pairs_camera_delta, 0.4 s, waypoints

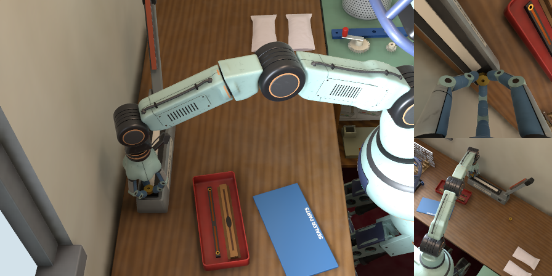R -151 129 1497, 8 63 77, 36 71 -61, 19, tips 0 -18 147, 15 8 147, -15 8 147. Base. Camera 1317, -8 -63 -77

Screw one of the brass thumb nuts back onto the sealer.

position x=+0 y=+0 z=+0 rotation rx=+3.7 ry=+29.7 rz=+36.7 grip=-15 thumb thumb_x=+0 thumb_y=+8 thumb_z=-3 index index_x=-12 index_y=-6 index_z=-6 middle middle_x=+12 middle_y=-7 middle_z=-6 | base forward=+0 left=+0 turn_left=+0.0
